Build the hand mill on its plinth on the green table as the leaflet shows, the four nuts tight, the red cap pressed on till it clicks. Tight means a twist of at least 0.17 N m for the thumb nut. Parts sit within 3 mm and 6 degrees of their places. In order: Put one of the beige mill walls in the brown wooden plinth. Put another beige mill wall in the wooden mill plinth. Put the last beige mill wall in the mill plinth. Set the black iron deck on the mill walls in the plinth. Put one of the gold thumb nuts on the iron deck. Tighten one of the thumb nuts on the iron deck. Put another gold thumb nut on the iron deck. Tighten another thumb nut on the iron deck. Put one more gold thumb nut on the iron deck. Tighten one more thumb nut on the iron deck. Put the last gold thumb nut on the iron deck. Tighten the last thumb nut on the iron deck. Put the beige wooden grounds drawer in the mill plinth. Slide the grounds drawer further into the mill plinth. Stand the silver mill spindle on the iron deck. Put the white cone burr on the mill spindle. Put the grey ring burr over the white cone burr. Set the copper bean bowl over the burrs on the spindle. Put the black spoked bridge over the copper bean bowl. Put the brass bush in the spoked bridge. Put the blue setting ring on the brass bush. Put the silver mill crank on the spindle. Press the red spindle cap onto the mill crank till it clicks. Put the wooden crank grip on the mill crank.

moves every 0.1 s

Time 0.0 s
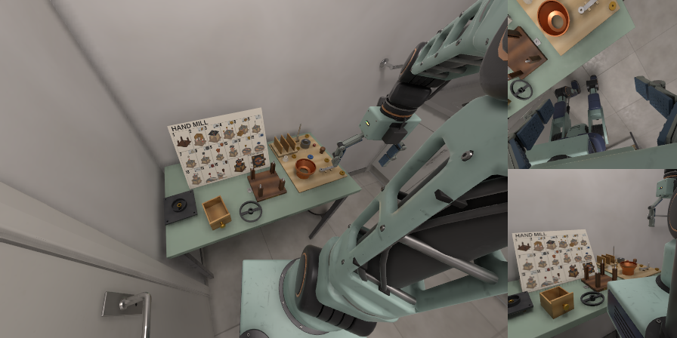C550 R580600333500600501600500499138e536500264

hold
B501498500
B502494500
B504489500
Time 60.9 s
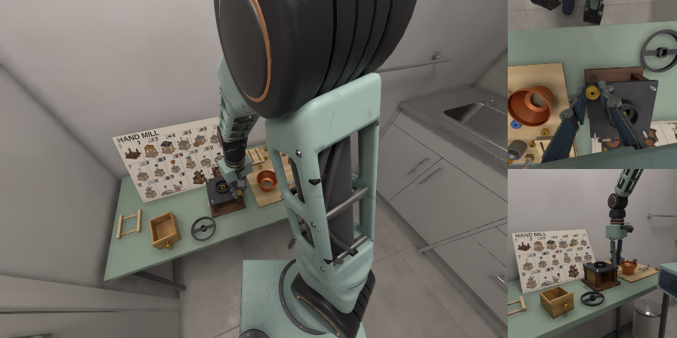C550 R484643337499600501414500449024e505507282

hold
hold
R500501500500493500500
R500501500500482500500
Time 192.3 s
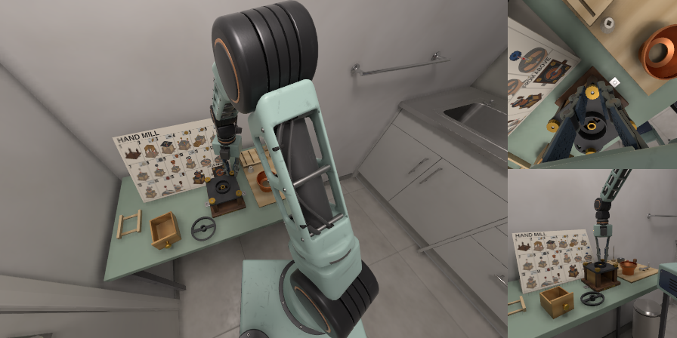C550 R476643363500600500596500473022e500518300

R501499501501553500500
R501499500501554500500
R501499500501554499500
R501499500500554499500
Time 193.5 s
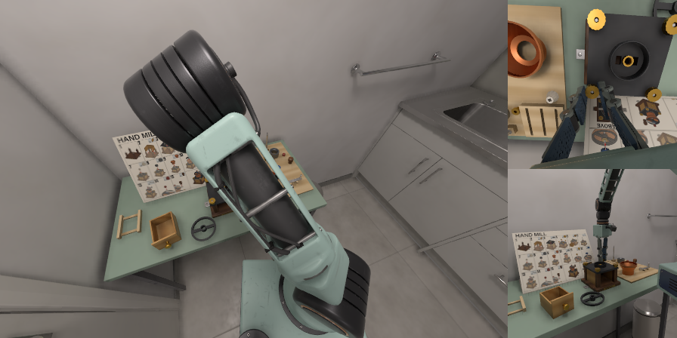C550 R475643363499600501416500445023e481523291

R500499499500518499500
hold
hold
R501499499500501500513
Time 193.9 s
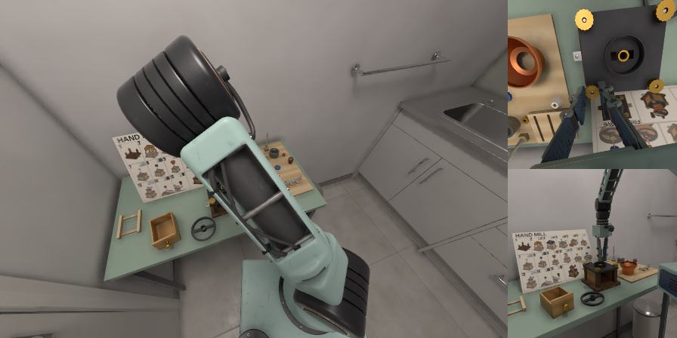C550 R475643363500600501411500454023e479524290

hold
hold
hold
R500500500
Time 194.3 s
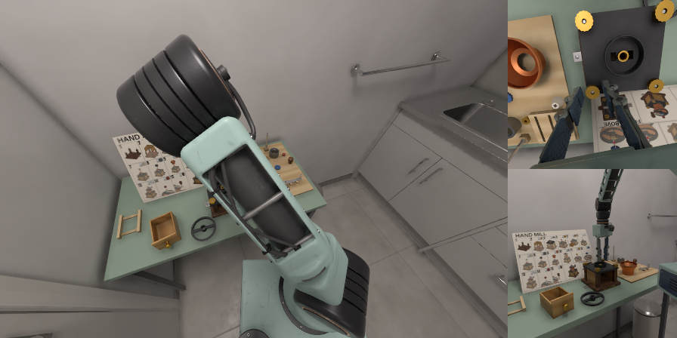C550 R476643363500600501411500455036e479524290

R499493500
R498484498500496500500
R493479492500484500500
R488479485500471500500
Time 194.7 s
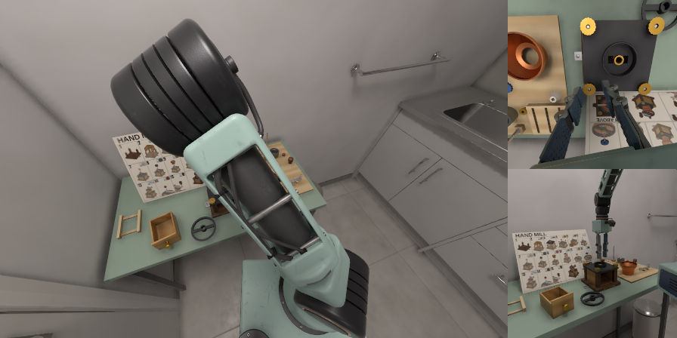C550 R473636361499600501419500441036e482521287

R484484481499461500500
R482489479499457500491
R481493479499456500500
R481495479500455500500
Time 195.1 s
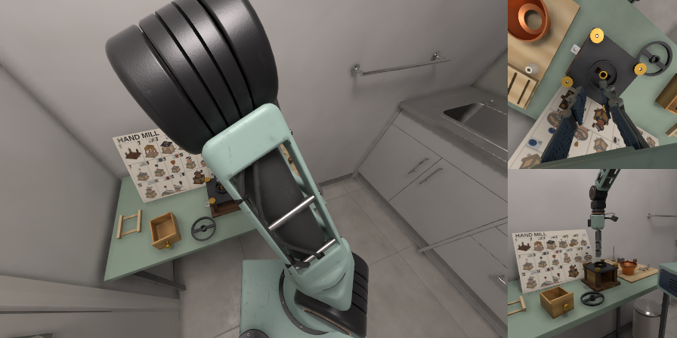C550 R466632352499600500471500404027e487515282

R481497479500455500500
R481499478499456500500e505495493
R481499479499456500500
R481500479499456500500
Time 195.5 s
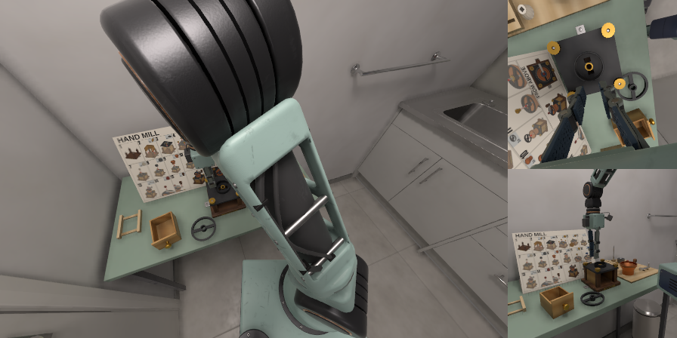C550 R457631343500600500537500407027e491512279

R482500479499456500500
R481502478499455500500
R481502478500456501500
R481502478500456501500
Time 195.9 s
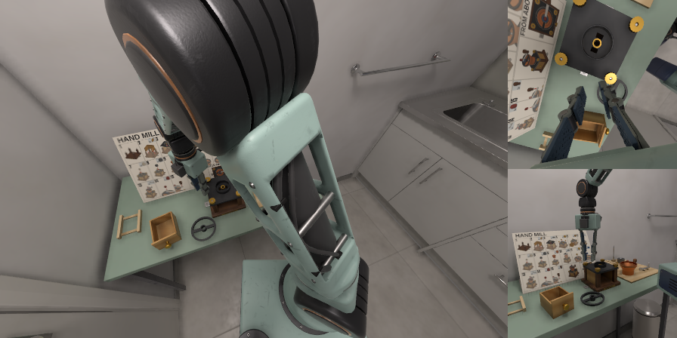C550 R449632333500600500586500450027e492511278

R481502479499455500500
R481504479499455500500
R481505479499456500500
R481504478500455500500
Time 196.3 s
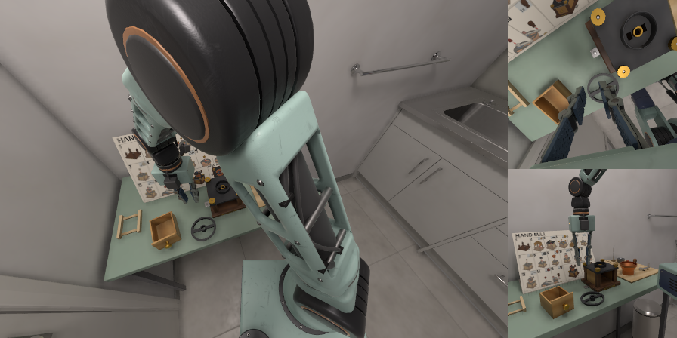C550 R441633324501600500599500515027e492511278

R481505478500456500500
R481506478499456501500e495503499
R480506478499455501500
R480506478500455500500
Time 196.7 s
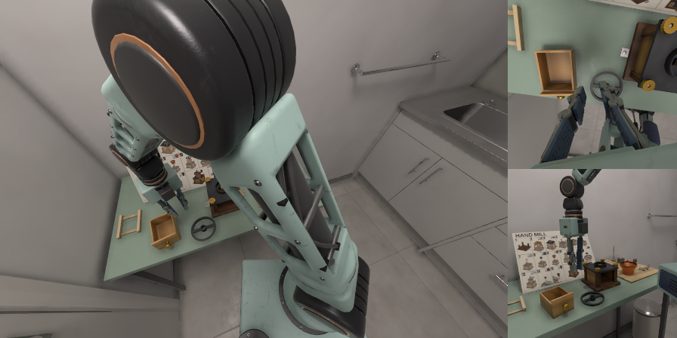C550 R432636315500600500568500574027e490512278

R481507478500456500500
R481508478500456500500
R481509478499455501500
R481511478499456501500
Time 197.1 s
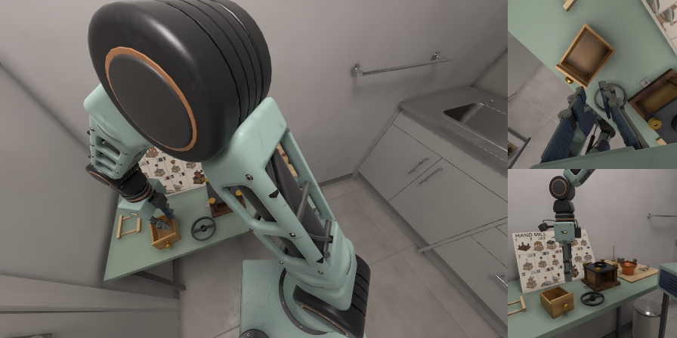C550 R425639307501600500516500599027e487515280

R482514479500457500500
R484515480500461500500
R488515485500471501500
R493513492500483501500
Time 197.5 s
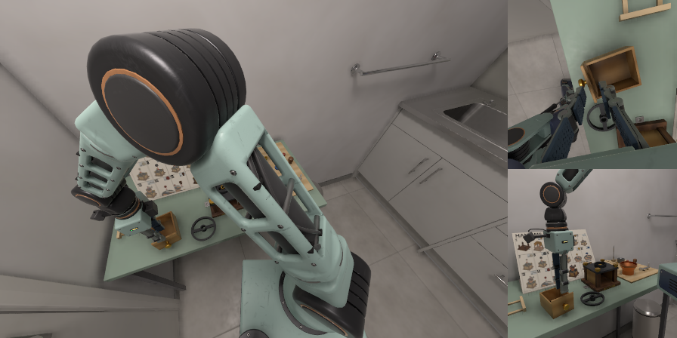C550 R418646299500600501458499591027e482519283

R497508496500493500500
hold
hold
hold
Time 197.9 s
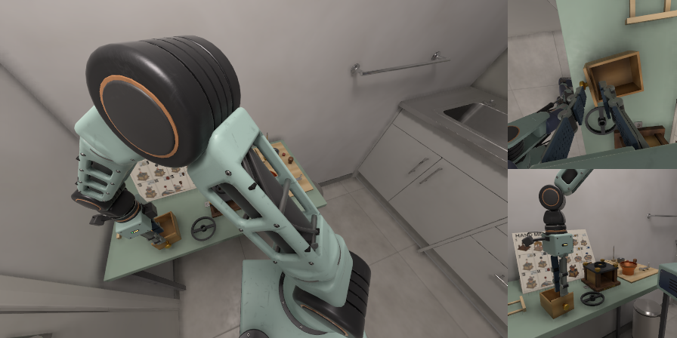C550 R417647298501600501455500589027e480520283

R500504500499500501500
R501508500499499501500
R501513500
R501515500500499501500
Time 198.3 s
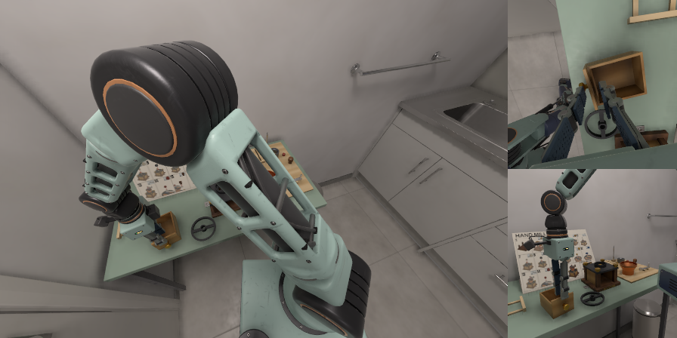C550 R417650298500600500454500589027e479521284

R500515500
R500512500
R500507500
hold
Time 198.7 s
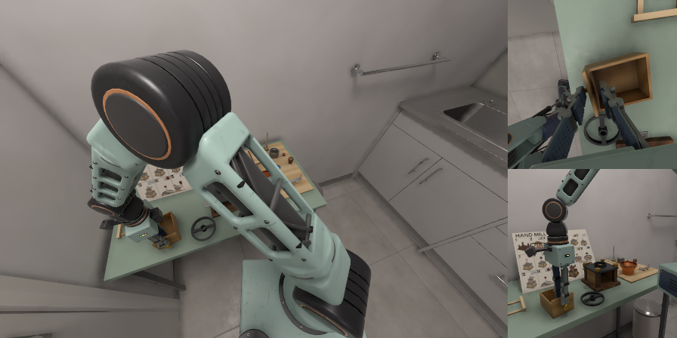C550 R417655298499600500453500589027e478523285

hold
R500501500501500500472
hold
hold
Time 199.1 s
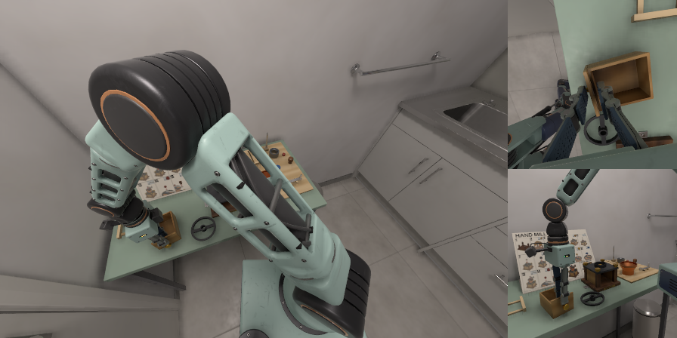C550 R417655298499600501453499589015e477523285

hold
hold
hold
hold
hold
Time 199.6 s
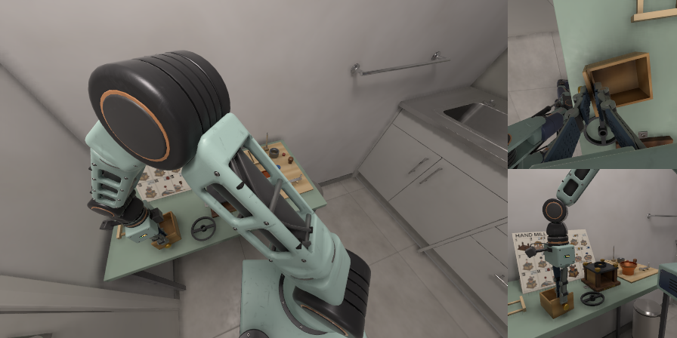C550 R417655298499600501453499588010e477523285

R503493498
R507485495
R519481489500500500500
R531481483
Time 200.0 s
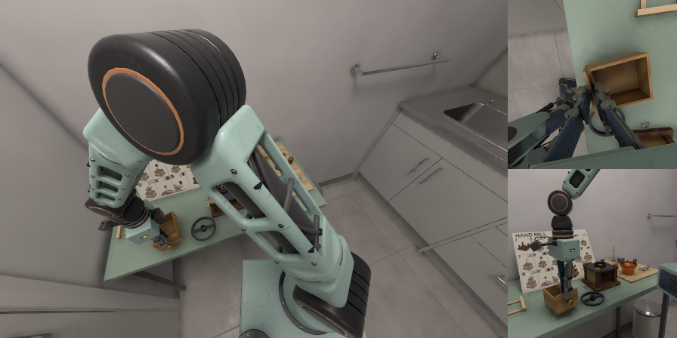C550 R423650294499600501453499589010e482519283

R541483481
R548486482
R551491488499502499500
R552494494499504499500
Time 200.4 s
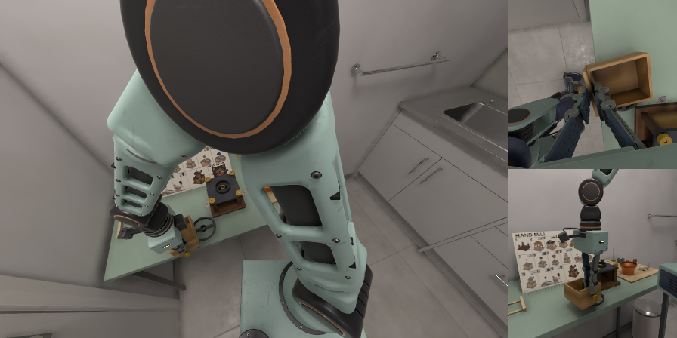C550 R443645288498600501455499589010e497509276

R553497502499506499500
R552499510500508499500
R550501518500509499500
R547503524500509499500
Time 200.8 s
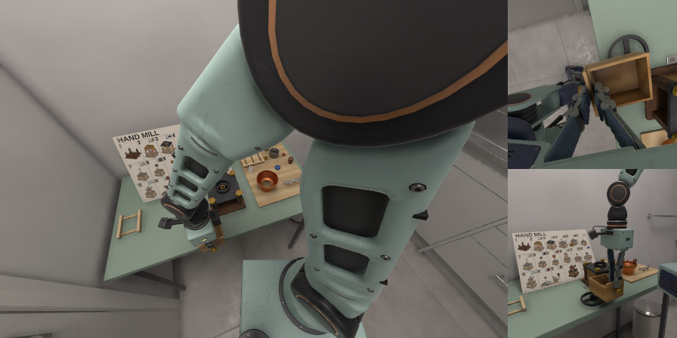C550 R465645293498600500466499594010e510503271

R541506528500509499500
R535509528500508499500
R524511521500506499500
R514510513501504499500
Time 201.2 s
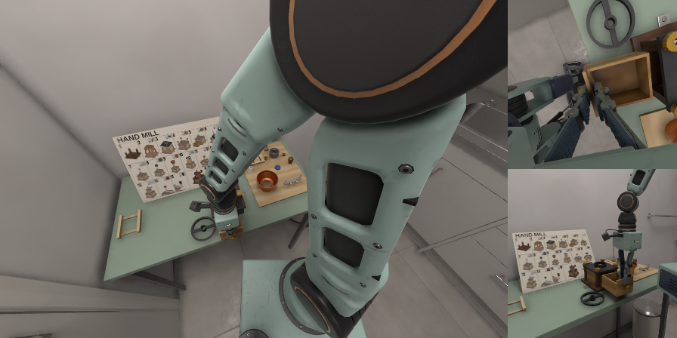C550 R479649302499600499477500597010e514503275

R505506506
R501502502
hold
hold
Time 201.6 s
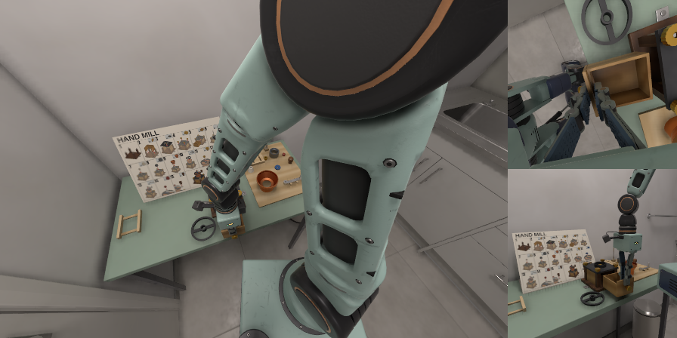C550 R479650303499600500477500597010e513504277

R498501504e495501501
R497503508
R496502510
R497500509
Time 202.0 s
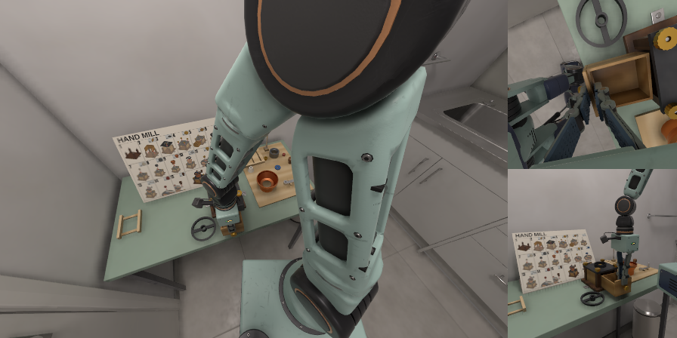C550 R478651306499600500477500597010e511505278

R496499505
R495500501501499500500
R497500502501498500500
R500499505500497500500
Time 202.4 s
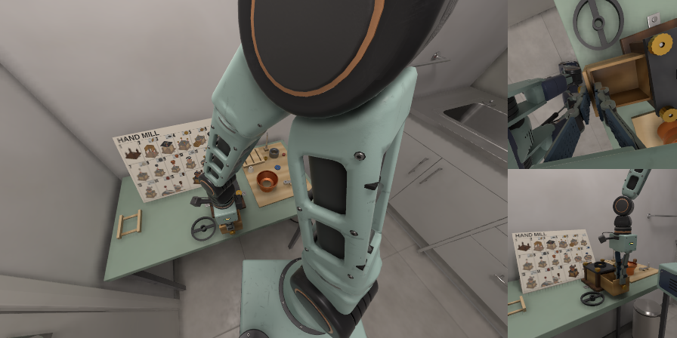C550 R477651308499600501476499597010e510505279

hold
R500500502500498500500
hold
hold
